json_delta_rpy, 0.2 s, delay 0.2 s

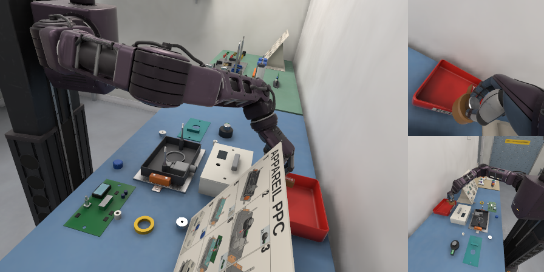R 606 -188 980, 0 0 -100, 87 -50 0, 20, tips 13 23 104, 20 55 105, 5 55 105, -9 35 47, -18 35 43. Base. Camera 423 -721 1358, -1 86 -50, 99 8 11

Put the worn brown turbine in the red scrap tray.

{"arm": {"position": {"x": 24.7, "y": -2.6, "z": -3.0}, "grip": 0.06}}
